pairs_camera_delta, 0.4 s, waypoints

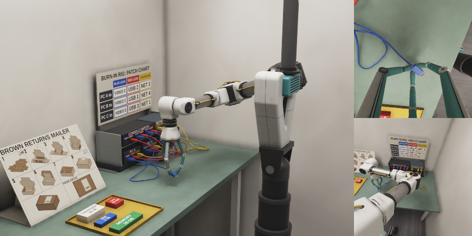R -24 233 1994, 3 98 19, 65 13 -75, 13, tips 0 -9 200, 17 9 202, -9 4 201. Base. Camera 781, 0 -97 -25

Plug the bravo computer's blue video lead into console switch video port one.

position x=-23 y=-63 z=+16 rotation rx=+0.3 ry=+36.1 rz=+9.4 grip=-12 thumb thumb_x=+0 thumb_y=+7 thumb_z=-3 index index_x=-25 index_y=-10 index_z=-9 middle middle_x=+26 middle_y=-4 middle_z=-10 | base forward=+0 left=+0 turn_left=+0.0
